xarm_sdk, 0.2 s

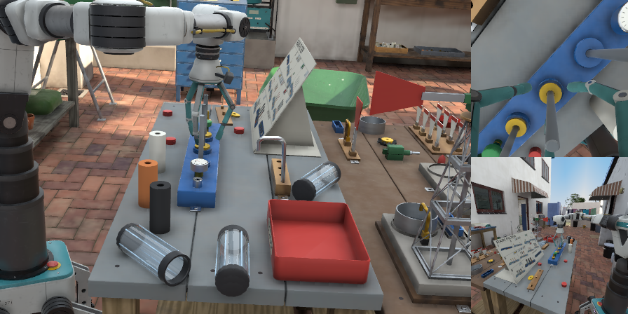R 455 -336 83, -1 0 -100, -98 18 1, 63, tips 0 -38 200, 33 19 200, -33 19 200. Base. Camera -60 -1663 574, 39 85 -36, 92 -40 6
arm.set_servo_cartesian([455.0, -336.0, 83.5, 179.5, 0.1, -100.1])
arm.set_gripper_position(308)
arm.move_thumb(0.0, -38.0, 199.7)
arm.move_index(33.2, 18.8, 199.7)
arm.move_middle(-32.9, 19.1, 199.6)
base.move(0.0, 0.0, 0.0)

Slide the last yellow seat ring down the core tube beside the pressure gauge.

arm.set_servo_cartesian([454.7, -336.4, 139.6, 179.4, 0.0, -100.1])
arm.set_gripper_position(312)
arm.move_thumb(0.0, -38.2, 199.7)
arm.move_index(33.4, 18.8, 199.7)
arm.move_middle(-33.5, 19.1, 199.4)
base.move(-0.2, -0.1, 0.0)
